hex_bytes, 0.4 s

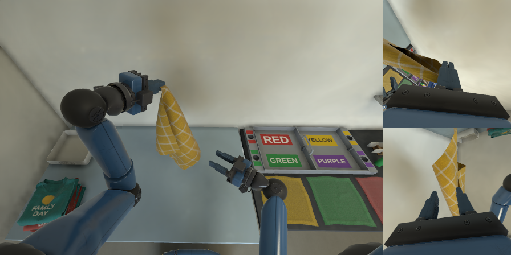R 93 595 342, -81 10 58, -57 7 -82, 42. L -96 311 424, 50 34 80, 18 -94 29, 2. Base. Head 0 50. Camera 976, 0 77 64, 100 0 0

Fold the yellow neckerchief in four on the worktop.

85E8458527F57CF8AD8E2800800800800800800FFF800800800800800
